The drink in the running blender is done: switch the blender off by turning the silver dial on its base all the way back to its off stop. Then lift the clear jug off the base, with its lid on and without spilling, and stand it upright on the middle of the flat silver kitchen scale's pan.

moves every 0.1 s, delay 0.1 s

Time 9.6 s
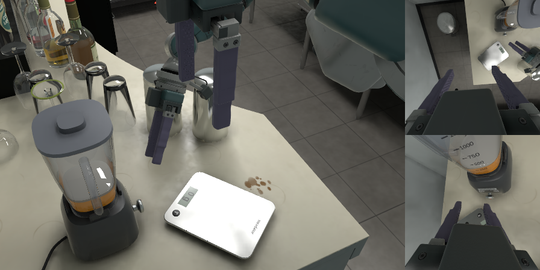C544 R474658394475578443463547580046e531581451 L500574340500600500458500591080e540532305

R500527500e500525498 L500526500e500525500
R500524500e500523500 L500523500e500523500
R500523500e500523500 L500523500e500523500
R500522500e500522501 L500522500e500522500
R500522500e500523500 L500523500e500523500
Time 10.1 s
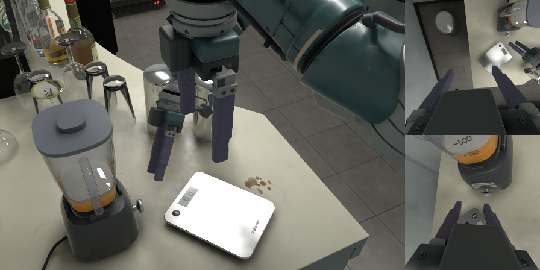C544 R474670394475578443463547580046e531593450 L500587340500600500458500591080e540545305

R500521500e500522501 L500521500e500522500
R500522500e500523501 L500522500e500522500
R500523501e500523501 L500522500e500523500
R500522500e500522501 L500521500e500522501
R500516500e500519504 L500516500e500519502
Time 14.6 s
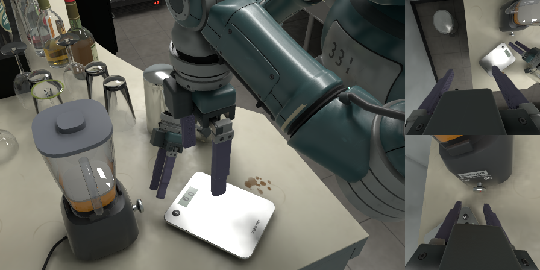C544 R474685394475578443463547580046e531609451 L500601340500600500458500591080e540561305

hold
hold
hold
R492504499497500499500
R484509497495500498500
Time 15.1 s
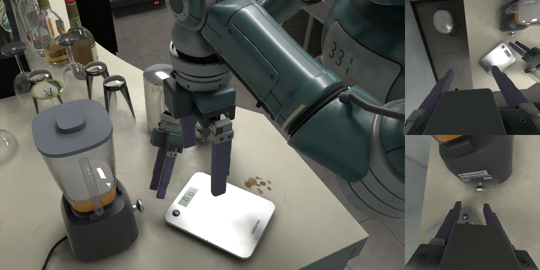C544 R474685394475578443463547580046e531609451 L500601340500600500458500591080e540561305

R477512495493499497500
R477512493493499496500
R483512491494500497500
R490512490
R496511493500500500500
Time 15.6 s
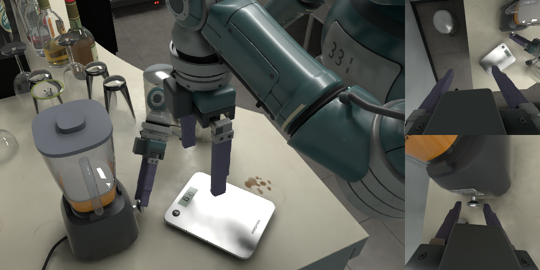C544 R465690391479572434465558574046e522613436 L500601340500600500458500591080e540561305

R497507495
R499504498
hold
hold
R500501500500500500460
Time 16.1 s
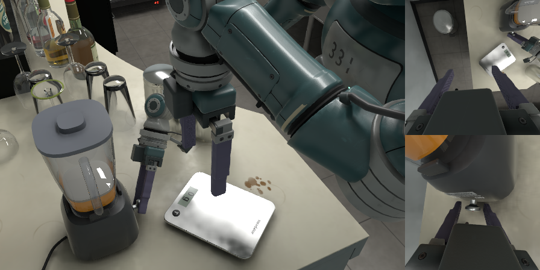C544 R464693389479572434465557574046e518612429 L500601340500600500458500591080e540561305

R500501500500500500460
R500500500500500500460
hold
hold
hold
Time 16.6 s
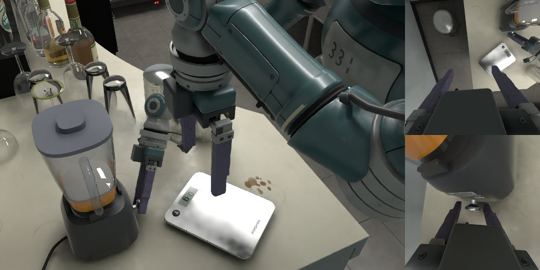C544 R464693389479572434465557574046e518612429 L500601340500600500458500591080e540561305

hold
R500500500500500500460
R500500500500500500466
hold
R500500500
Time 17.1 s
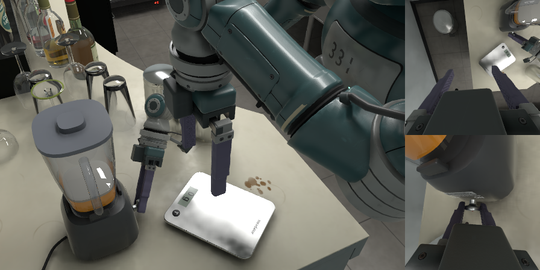C544 R464693389479572434465557574032e518612429 L500601340500600500458500591080e540561305

R500500501504500502500
R500501501509500504500
R499501502514500506500
R500501502516500508500
R500501501518500509500
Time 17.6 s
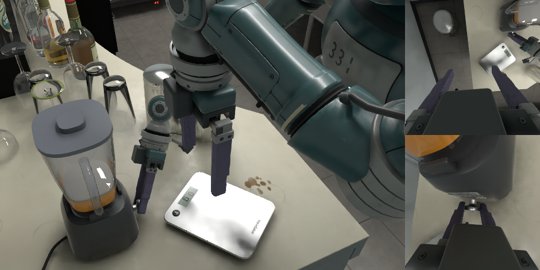C544 R464693389475579444462545581031e522613434 L500601340500600500458500591080e540561305

R500501501518500509500
R501501500517500509500
R501500500517500509500
R500500500518500508500
R500500500518500508500
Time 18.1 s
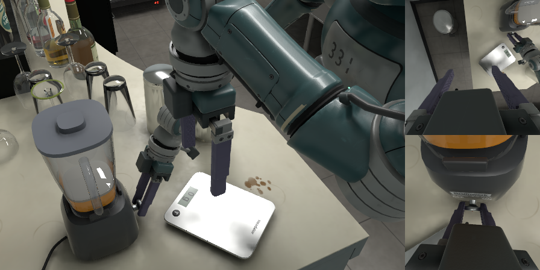C544 R463693390461588471458511590031e524614438 L500601340500600500458500591080e540561305

R500500500518500508500 L500500500
R500500500518500508500
R500500500518500508500
R500500500518500508500
R500500499518500508500
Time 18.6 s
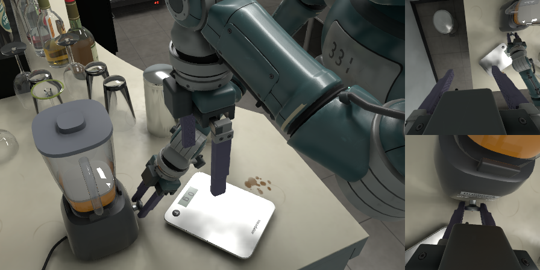C544 R463693390449586499459477588031e527618429 L500601340500600500458500591080e540561305

R500500499518500509500
R500499499518500508500
R500499499517500507500
R500499499514500506500
R500499498512500506500
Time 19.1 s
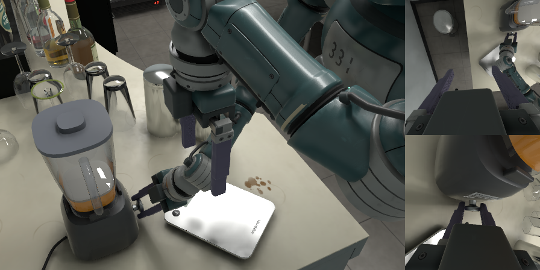C544 R463693391437574523465446576031e528620417 L500601340500600500458500591080e540561305

R500499498510500504500
R500499498508500503500
R500499498505499502500
hold
hold
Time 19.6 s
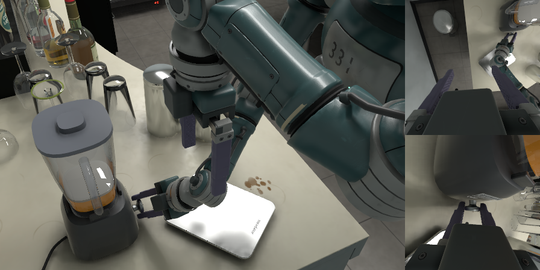C544 R463693391433567532468436570031e529619408 L500601340500600500458500591080e540561305

R500500499500500500500
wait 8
R500500499500500500510
R500500498501500500508
hold
hold
hold
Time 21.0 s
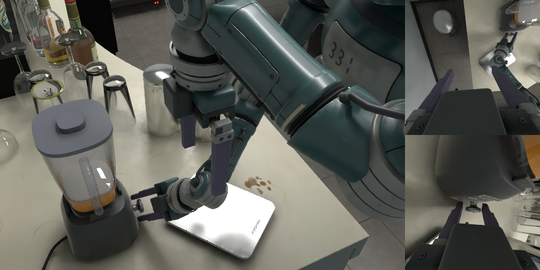C544 R463693390433567532468435569039e529619407 L500601340500600500458500591080e540561305

hold
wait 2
R502498499
R506494498
R510491496
R512489495
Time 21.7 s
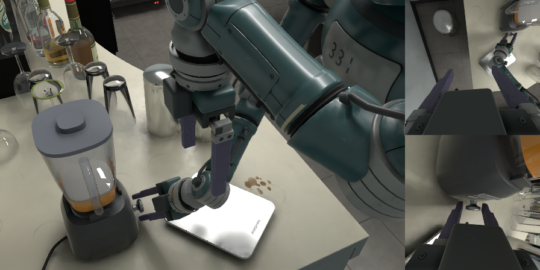C544 R465691390433567532468435569039e529619408 L500601340500600500458500591080e540561305

R509486493497499502500
R505483492491496506500
R502480491487494508495
R502478490484494509500
R501477489484494510500
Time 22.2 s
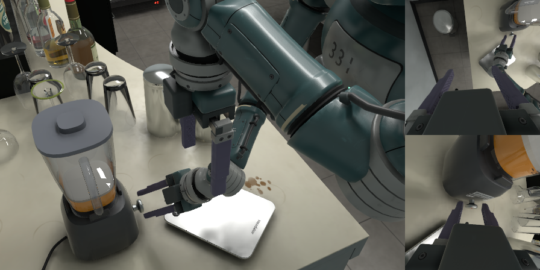C544 R468683386427565520469442575039e533622418 L500601340500600500458500591080e540561305

R502477489484494510500
R502477489484494510500
R502476489484494510500
R502476489484493510500
R502476489484493510500
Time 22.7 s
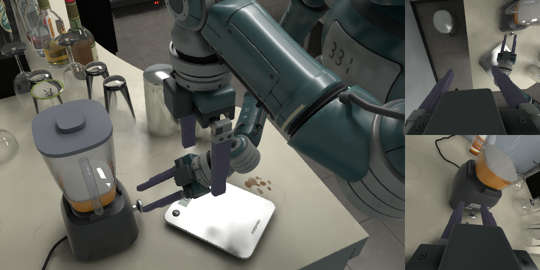C544 R469672380416554495469459586034e537621431 L500601340500600500458500591080e540561305

R502476490484494509500
R502475490484494510500
R502474489484494510500e501495514
R502473488484494510500
R500471486484494509500
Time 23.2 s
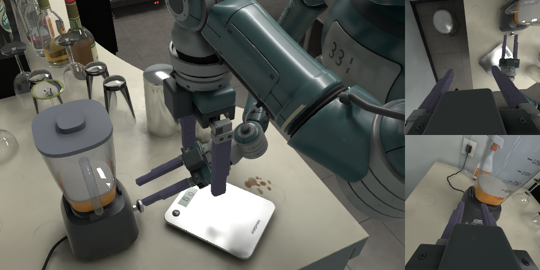C544 R470659375410536474465478591034e539619440 L500601340500600500458500591080e540561305

R499468485484493509500
R495465481486494509500
R490462476489496507500
R486463474493497505500
R485469477
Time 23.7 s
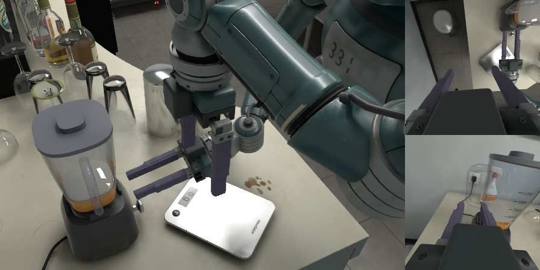C544 R467643366410516460458493591034e538618441 L500601340500600500458500591080e540561305

R489480484
hold
R499498498
hold
hold
R492500497
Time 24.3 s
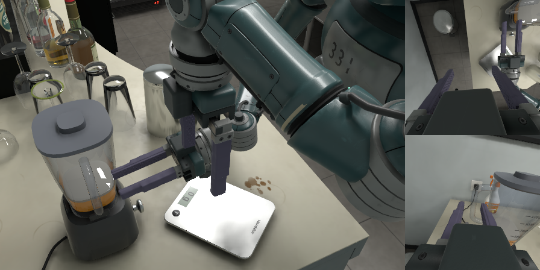C544 R464636360410514458457494590034e535619437 L500601340500600500458500591080e540561305

R484500494
R477499490499500500500e485498487
R476500490
R479499491
R484499493
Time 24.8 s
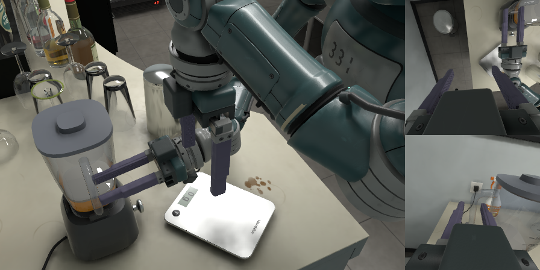C544 R455635357410513458457495590034e530618433 L500601340500600500458500591080e540561305

R489499495
R492499496
hold
hold
hold
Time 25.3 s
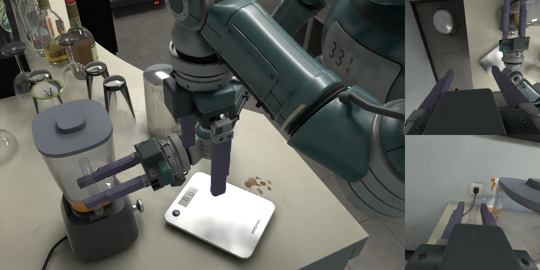C544 R450635355410513458457495590034e527618429 L500601340500600500458500591080e540561305

R500500500500500500466
hold
hold
hold
hold
hold
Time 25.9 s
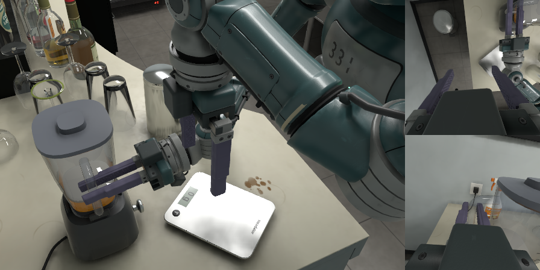C544 R450635355410513459458495590017e527618429 L500601340500600500458500591080e540561305

hold
hold
R500498500502500502500
R500496500503500503500
R500493500504500504500
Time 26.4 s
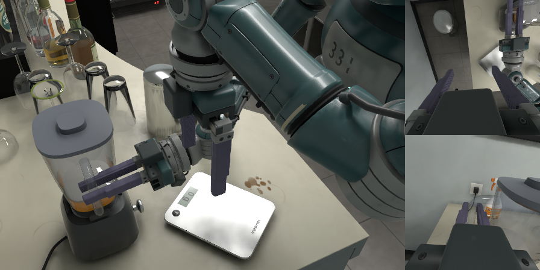C544 R450635355410513458457494590017e527618429 L500601340500600500458500591080e540561305

R499488500504500505500
R499484500
R498480501
R499477501504500503500
R499477500
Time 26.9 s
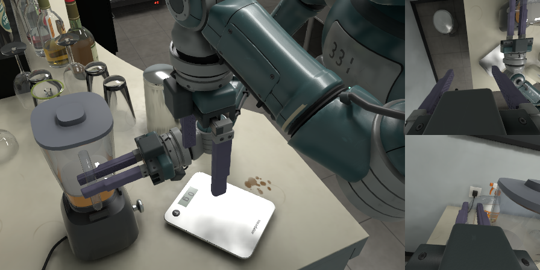C544 R451630355410512459458492590017e526617430 L500601340500600500458500591080e540561305

R499484500
hold
hold
hold
R499499500503500502500
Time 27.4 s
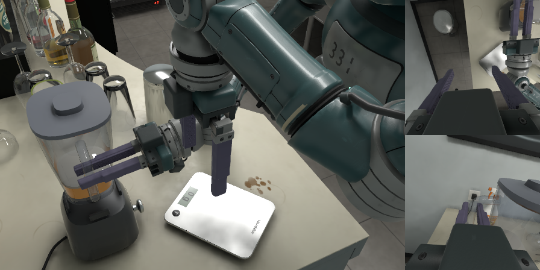C544 R451625355410511459458490590017e525616431 L500601340500600500458500591080e540561305

hold
R504498501
R514497502503499502500
R528498504503498502500e509501513
R541498504503496502500e515502518
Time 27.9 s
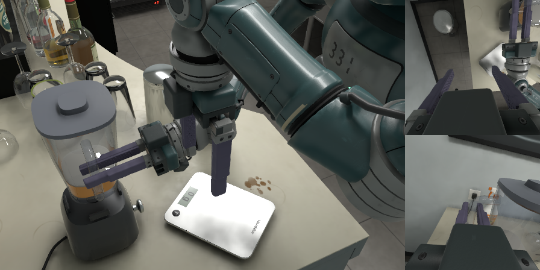C544 R454625355410511458457489590017e526617432 L500601340500600500458500591080e540561305

R548498505502496502500e520502520
R551498505502496502500e523502519
R551498506502496502500e524501518
R551499506502495501500e524500517
R551501506502495502500e525499517
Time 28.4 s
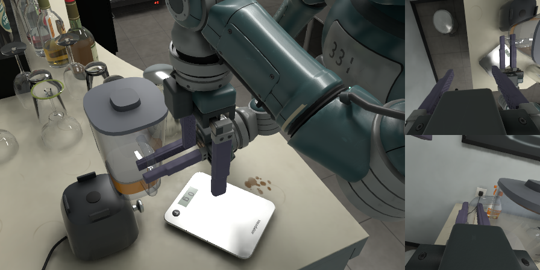C544 R478625358413511453452489587017e536618440 L500601340500600500458500591080e540561305

R551505505502495502500e525498515
R550513505502495502500e524497514
R547520505502495501500e521497512
R543527505502494501500
R542531505502494501500
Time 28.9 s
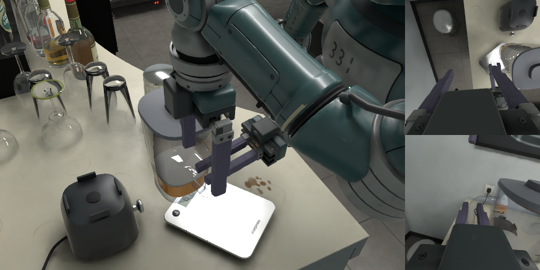C544 R502630360417511446445489583017e548617447 L500601340500600500458500591080e540561305

R542532505503494502500
R541531506503495502500
R539530505503495502500
R533530504502496502500
R523527503502497502500
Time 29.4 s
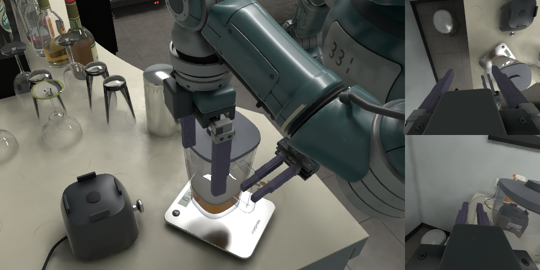C544 R522646363422511439438489577017e555616449 L500601340500600500458500591080e540561305

R512523502
R504518501503499502500
R501512499
R500507500
hold
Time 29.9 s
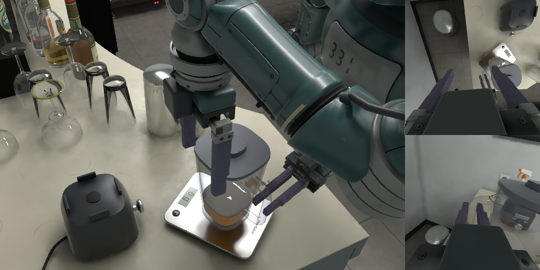C544 R527657364423511437436489576017e557618445 L500601340500600500458500591080e540561305

hold
hold
R500501500
R500504500
R499505500
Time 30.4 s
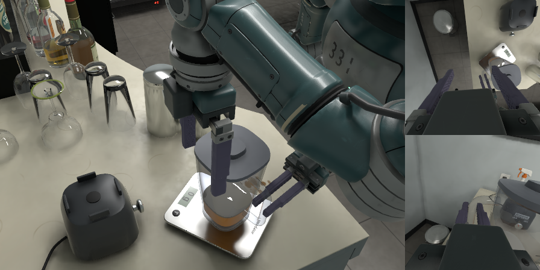C544 R527657364423511437436489576017e557619444 L500601340500600500458500591080e540561305

R499504501502500502500
R499503501501500500500
R500503500501500499500
R500503500501500499500
R500502500501500500500
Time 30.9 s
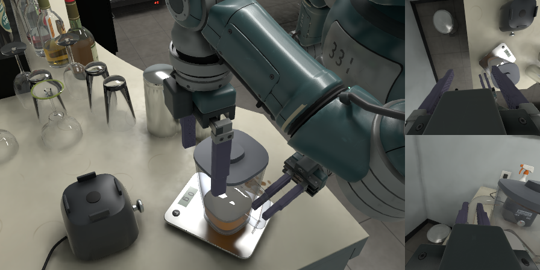C544 R527660364424513437436492576017e557619443 L500601340500600500458500591080e540561305

hold
hold
R500499500502500502500
hold
hold
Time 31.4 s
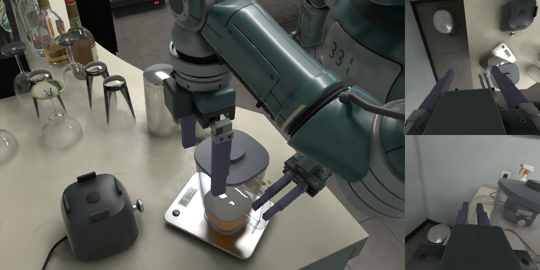C544 R527660364423512437436492576017e557619443 L500601340500600500458500591080e540561305

hold
hold
hold
hold
hold
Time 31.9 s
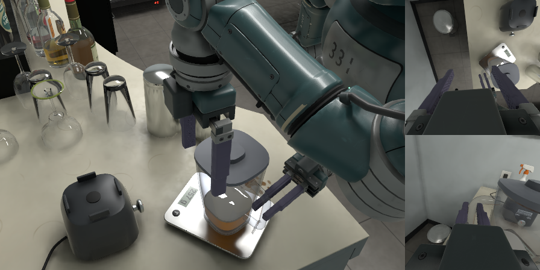C544 R527660364423512437436492576017e557619443 L500601340500600500458500591080e540561305

R500499500502500502519
R500501500500500499500
R499502501499500498500
hold
hold
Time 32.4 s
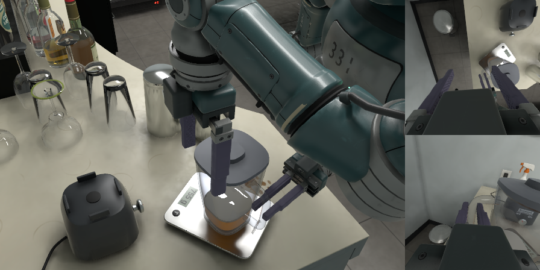C544 R527660364424513437436494576022e557619443 L500601340500600500458500591080e540561305

R500501500501500500500
hold
hold
hold
hold
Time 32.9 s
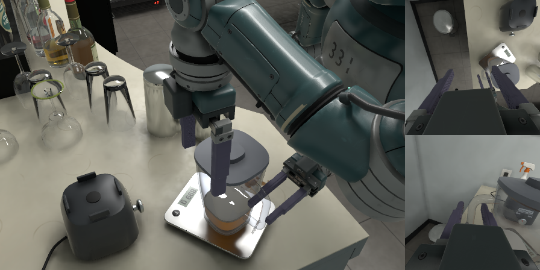C544 R527661364424513437436494576036e557619443 L500601340500600500458500591080e540561305

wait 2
R501500501
R505500504
R510500508
R518500514
R527499519500500500540
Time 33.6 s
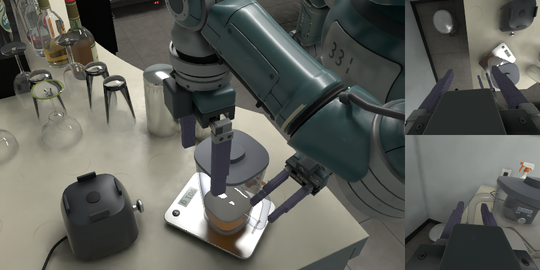C544 R528661365424513437436494576036e558619444 L500601340500600500458500591080e540561305

R535496518500500500540
R539492513500500500540
R536491508500500500540
R528492505500500500534
R517495502
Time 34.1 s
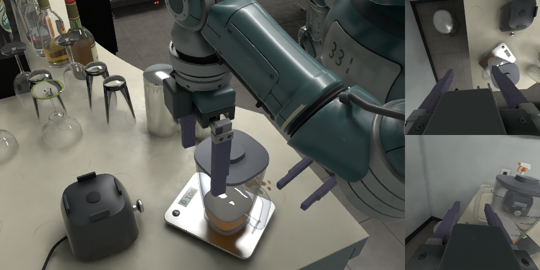C544 R544658372424514437436494576056e565616447 L500601340500600500458500591080e540561305

hold
hold
hold
hold
R500500500
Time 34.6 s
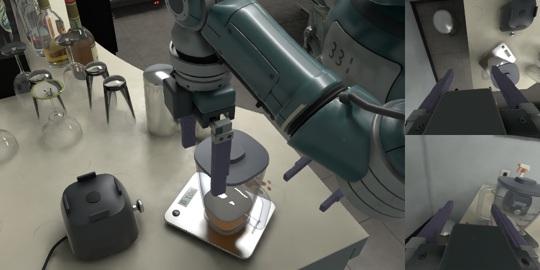C544 R549657373424514437436494576080e568616446 L500601340500600500458500591080e540561305

hold
hold
hold
hold
hold
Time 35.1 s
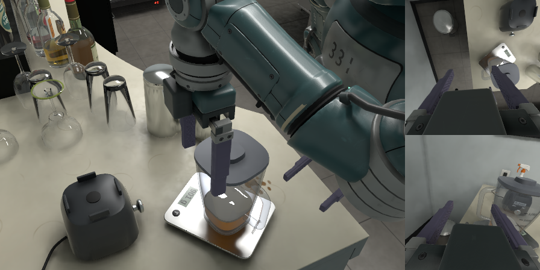C544 R549657373424514437436494576080e568616446 L500601340500600500458500591080e540561305

done
